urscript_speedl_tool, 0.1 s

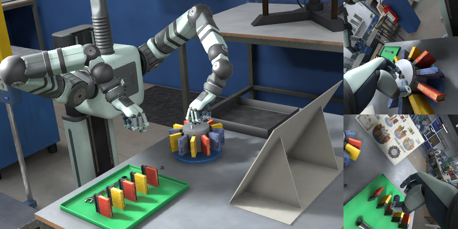R -163 603 1398, 2 100 0, 77 -2 -64, 13, tips 14 21 90, 14 58 91, 5 36 62, -8 34 55. L 34 679 1600, 1 100 0, 90 -1 44, 12, tips 15 -23 90, 14 -57 91, 6 -37 60, -9 -34 53. Base. Camera 784, -3 37 93, 100 9 0

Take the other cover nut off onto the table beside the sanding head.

speedl(in_tool([-0.005, 0.001, 0.002, 0.00, 0.00, 0.00]), a=5) # right
rq_move(212) # right
set_thumb([0.000, 0.000, 0.000]) # right
set_index([0.000, 0.000, 0.000]) # right
set_middle([0.000, 0.000, 0.000]) # right
set_ring([0.000, 0.000, 0.000]) # right
speedl(in_tool([-0.007, 0.000, -0.001, 0.02, 0.00, 1.37]), a=5) # left
rq_move(218) # left
set_thumb([0.000, 0.000, 0.000]) # left
set_index([0.000, 0.000, 0.000]) # left
set_middle([0.000, 0.000, 0.000]) # left
set_ring([0.000, 0.000, 0.000]) # left
set_base([0.000, 0.000, 0.00])
